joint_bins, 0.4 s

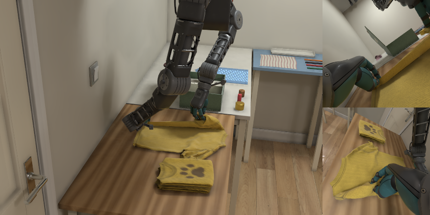R joints -33 35 -61 110 -23 -44 18, -3 -64 76, -14 -22 -97, 50 83 -26, 0, tips 17 50 121, 30 55 125, 4 57 126, -13 51 122. L joints 7 10 -48 49 116 -53 -130, 268 -49 25, -3 -57 -82, 4 82 -57, 0, tips 16 -49 120, 24 -57 125, 3 -55 124, -12 -52 122. Torso joints 633. Base. Camera -72 1683 965, 14 -89 -44, -99 -16 2

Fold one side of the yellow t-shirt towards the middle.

115 161 142 129 113 182 146 0 128 128 128 128 128 128 128 128 128 128 128 128 128 128 128 128 128 128 128 0 128 128 128 128 128 128 128 128 128 128 128 128 128 128 128 128
